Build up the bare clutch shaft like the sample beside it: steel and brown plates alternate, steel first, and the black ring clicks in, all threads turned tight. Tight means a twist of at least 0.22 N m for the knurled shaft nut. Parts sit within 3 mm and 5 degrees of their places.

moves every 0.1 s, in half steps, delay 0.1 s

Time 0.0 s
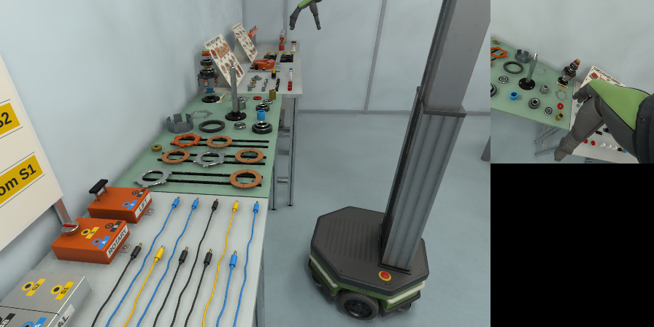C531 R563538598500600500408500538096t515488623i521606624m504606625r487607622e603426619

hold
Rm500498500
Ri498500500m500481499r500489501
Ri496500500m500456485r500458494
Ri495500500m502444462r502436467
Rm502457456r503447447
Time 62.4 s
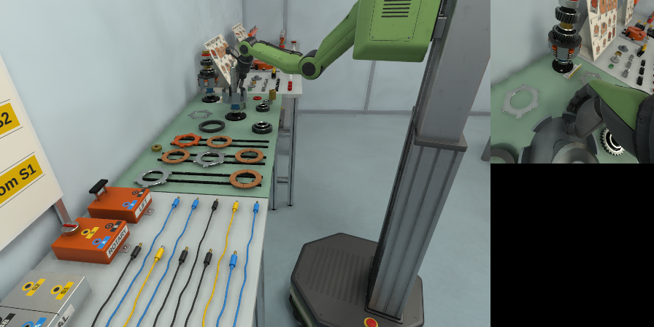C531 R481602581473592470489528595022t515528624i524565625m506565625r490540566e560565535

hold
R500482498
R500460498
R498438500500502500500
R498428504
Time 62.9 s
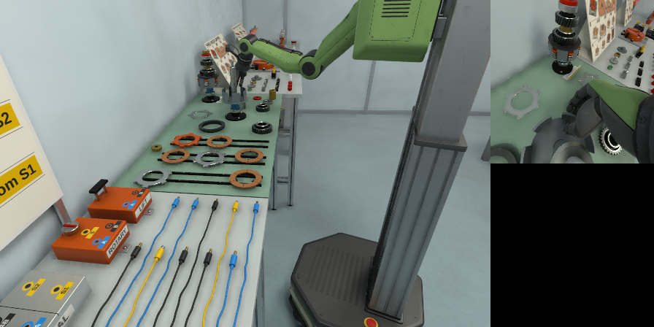C531 R481599581473592471489528596022t515528624i524565625m506565625r490540566e560564535

R494430524502502498500
R493444546504502498500
R491458548
R494472536502502498500
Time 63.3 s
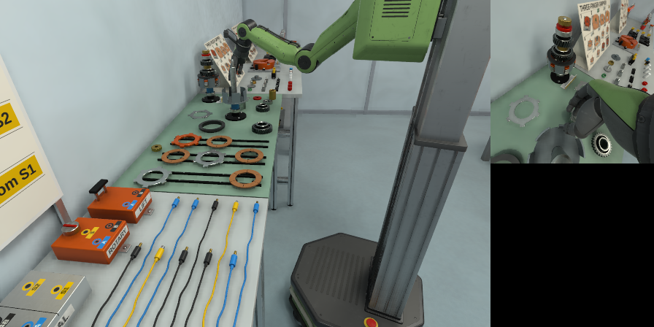C531 R480585585473592472491526596022t515528624i524565625m506565625r490540566e556558540

R497484518
hold
hold
hold
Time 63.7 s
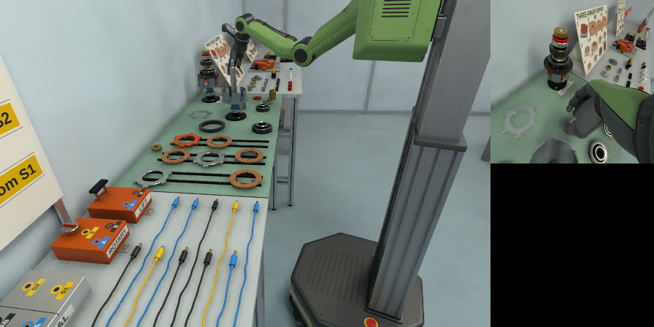C531 R479581590473593473492526596022t515528624i524565625m506565625r490540566e554554542

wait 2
R500500500t500499501i500502501
Rt499491502i498512503m499493496
Rt500477502i496526502m499479476
Rt500466499i493534498m500478459
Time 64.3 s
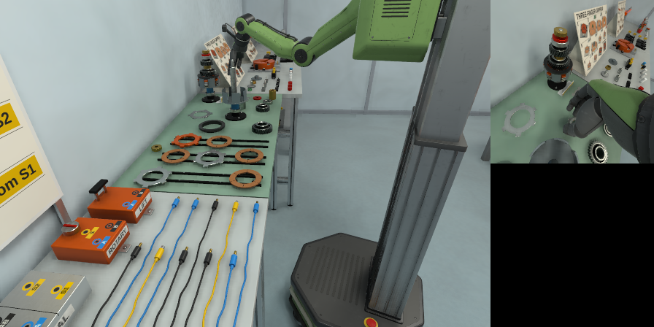C531 R479581590473593473492526596028t515524626i523572628m506561623r490540566e554554542

Rt501468497i494528496m501487460
Ri494516496m501499474
Ri497506498m500501488
Rm500500495
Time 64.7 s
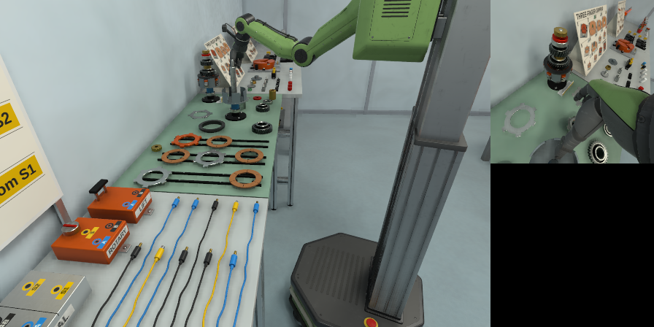C531 R479581590473593473492526596068t515490624i517604624m506543580r490540566e554554542

Rt500499500
R510506507502502500500t500512501i500492501m500500499
R529516516504508500500i500489502
R556528528508514503500t500514501i500488501
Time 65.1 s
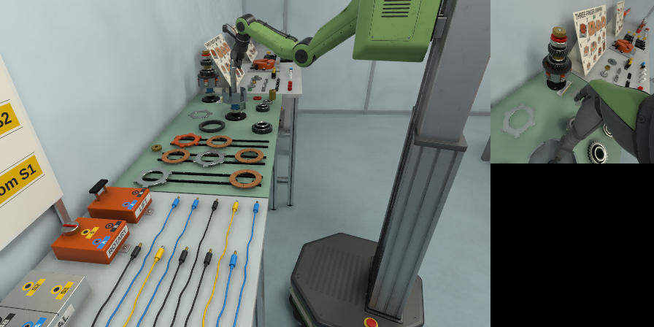C531 R479582591473593474492525596070t515489623i515604624m506543575r490540566e555555542

R580536537512520505500i500494500
R595540542516524505500t500498499i500495500
R600540541516524505500t500499500i500498500
R602538539518524507500t500506500i500492500m500500499r500500499
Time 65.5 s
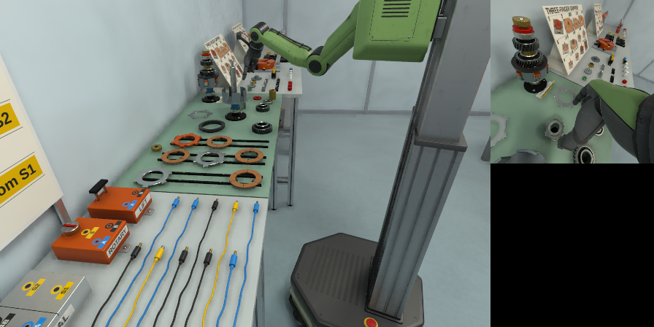C531 R497590599467594487507516598052t515501625i515591625m506544574r490540566e569564545

R604538537518524507500t500502500i500499500m501500500r500499500
R604538539517522509500t500506500i500493500m500500499r500500499
R602540541517522511500t500498500i500504500m500500501r500500501
R599540543515522513500
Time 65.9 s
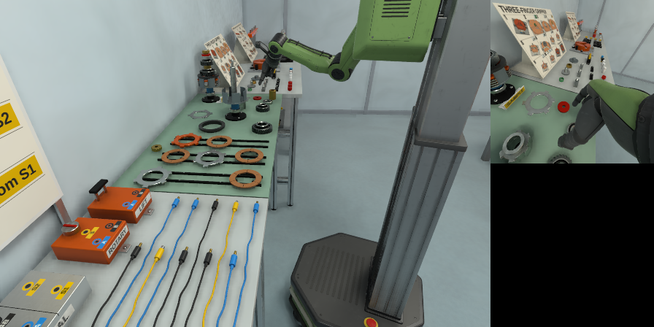C531 R517597608461592505522505597045t516505625i515586625m506544574r490540565e592571547

R599540543515522515500
R588534538513518515500
R570524531509512515500
R543512519505508510500
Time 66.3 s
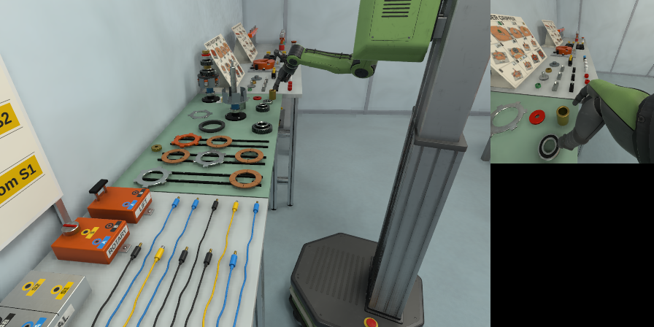C531 R536605616453586519535499594049t516503625i515590625m506544575r490540566e614569549

R518506507
Rm500500499
R500500500
hold
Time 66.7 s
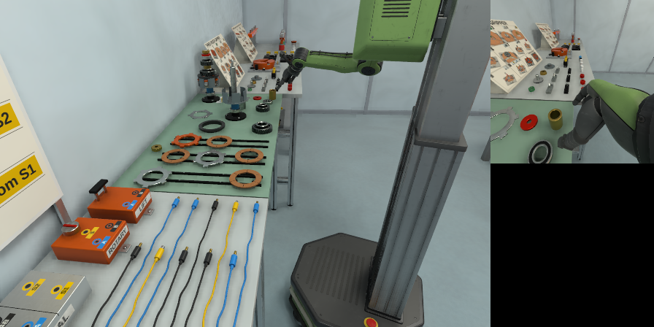C531 R540606618451584521538498593049t516503625i515590625m506544574r490540566e621567550

B500500504
B500500517
R498500500 B500500537
R494500500 B500500554
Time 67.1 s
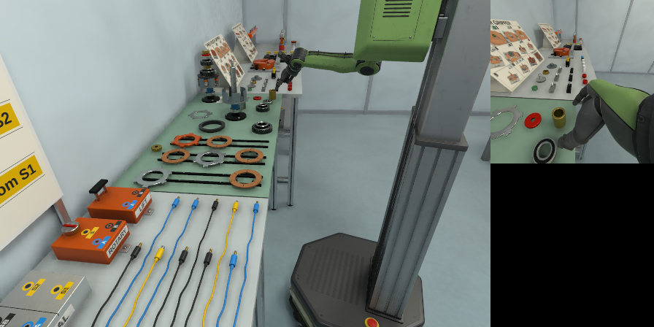C531 R535606616450584520535498594049t515503625i515590625m506544574r490540566e619567551

R494498498 B500500563
B500500564
B500500558
B500500544
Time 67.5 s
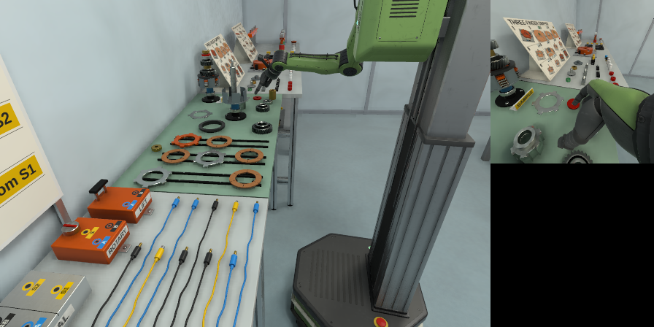C531 R507606602448585511518499598049t515503625i515590625m506544574r490540566e602568552

B500500526
R502500502
R504500502
hold
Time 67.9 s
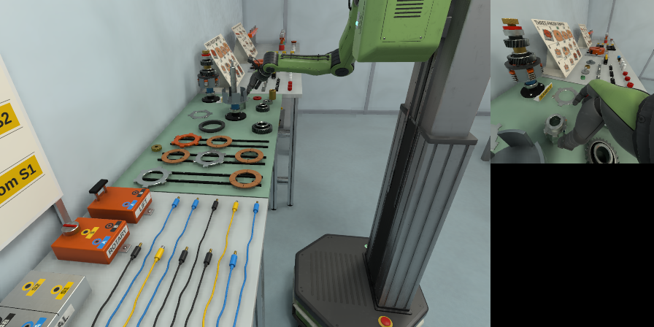C531 R497606595447585508512498599049t516503625i515590625m506544574r490540566e593567551

hold
hold
R480514501500494500500
R462530504498488500500
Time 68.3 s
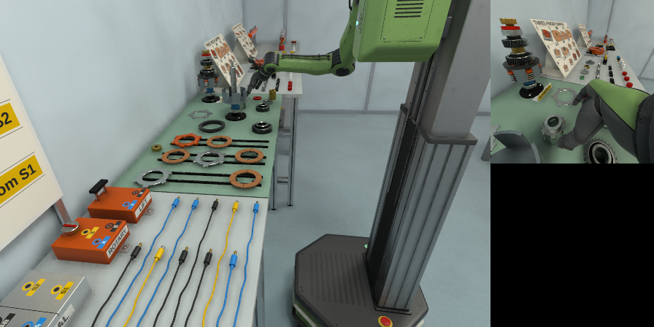C531 R498606595447585508511498599049t516503625i515590625m506544574r490540566e594567552

R452544505498486500500
R458546503498486500500
R472538502498490500500
R486524501
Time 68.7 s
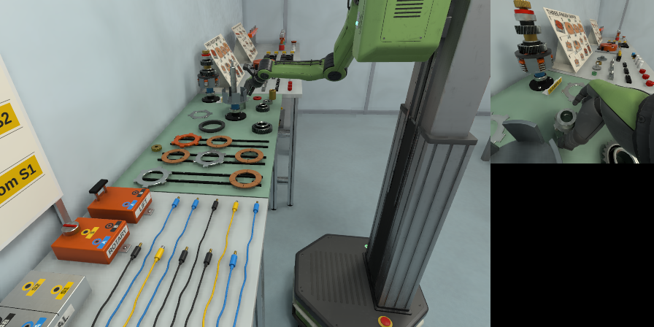C531 R489614596447585502503500600049t516503625i515590625m506544574r490540566e585571547

R496512500500498500500
R500504500
hold
hold
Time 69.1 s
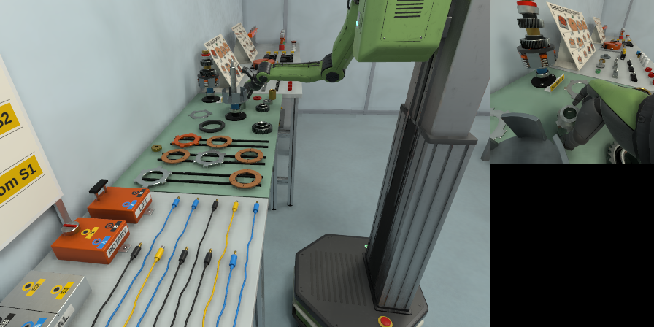C531 R488617596447585500500500600049t516503625i515590625m506544574r490540566e583571546

Rt500502500i500496500
Rt500510500i500488500
Ri500488500
Rt500510500i500488500
Rt499498500i500499500
Rt500513499i501485498m500500499r500500498
Rt501530494i503469493m500500497r500500497
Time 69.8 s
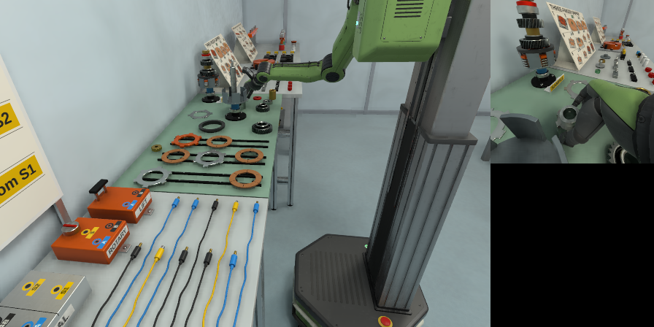C531 R488617596447585500500500600038t516510625i515582626m506544574r490540566e583571546

Rt503542489i505458487
Rt503541489i505463488m500500497r500500497
Rt503542486i506460485m500500497r500500497
Rm500500497
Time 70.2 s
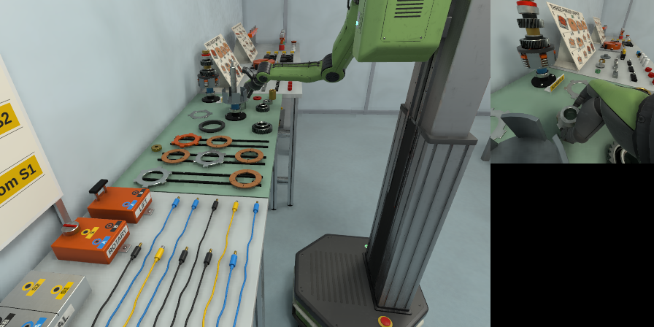C531 R488617596447585500500500600028t516516624i514575625m506544570r490540563e583571546

Ri507459484m500500497r500500497
Rm500500497
Rt503540486m500500497r500501497
hold
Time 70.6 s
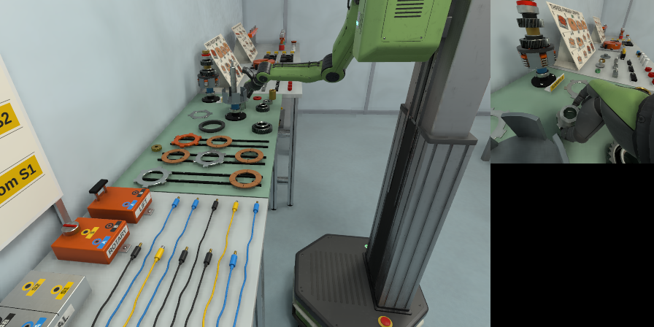C531 R488617596447585500500500600028t516517624i516576625m506544567r490540559e583571546

R500486502m500500497r500501498
R500464502502504500500
R500432500504508500500m500501498r500501498
R504404494504512502500
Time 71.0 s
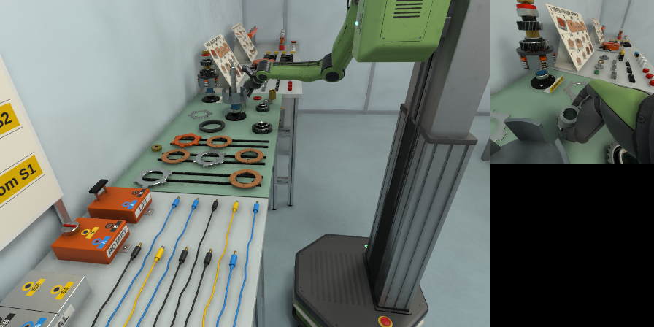C531 R488616596448585501502500600028t513517624i516576625m506544564r490541557e583571546

R511386489504516502500
R515382487504518502500t507540486r500501499
R515382487506518504500
R519386487506516504500
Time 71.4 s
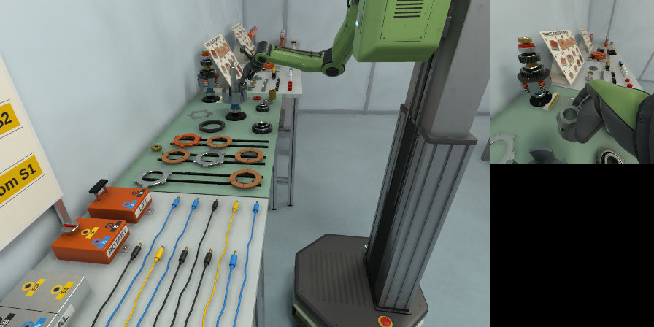C531 R489595595447584509512497599028t513517624i517576625m506545563r490542556e584567551

R521384487506518504500
R523384487506518504500
R523384491506518506500t508540486
R520386495505518508500
